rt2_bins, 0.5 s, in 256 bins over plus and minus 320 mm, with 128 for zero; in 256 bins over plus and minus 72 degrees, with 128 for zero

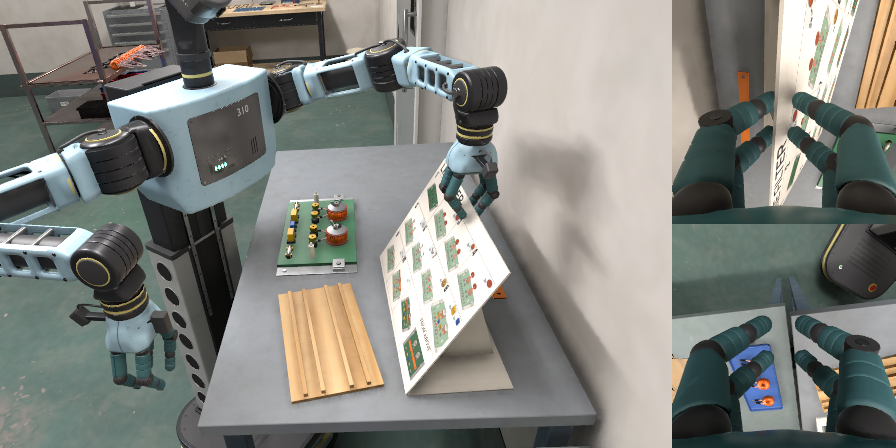R 302 -402 150, 0 0 -100, -46 89 1, 19, tips 19 -18 131, 19 17 131, -19 18 131, -19 -18 131. L 590 123 260, 0 1 -100, -76 -65 0, 9, tips 19 14 130, 19 -11 131, -19 -13 132, -19 11 131. Base. Camera 848 -637 713, -51 68 -53, 82 57 -6

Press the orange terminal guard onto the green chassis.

0 128 128 128 128 128 128 211 128 128 128 128 128 128 128 128 128 128 128 128 128 128 130 128 128 128 201 128 129 128 128 125 128 128 126 128 128 130 128 128 128 128
